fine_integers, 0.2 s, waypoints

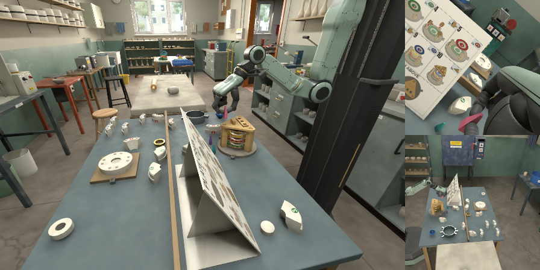R 520 -14 200, 1 0 -100, 100 6 1, 1, tips 23 41 129, 25 68 131, 8 55 76, -13 51 68. Base. Camera 775 692 501, -19 -86 -48, -98 22 -1
52046,-1418,19958,21430,22849,44,112,2266,4120,12936,2529,6830,13091,806,5454,7569,-1345,5137,6759,0,0,0

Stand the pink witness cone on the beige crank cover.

52148,-1417,19904,21438,22858,27,44,2381,4844,12635,2628,6108,12695,809,5374,7632,-1342,5098,6781,-4052,0,0
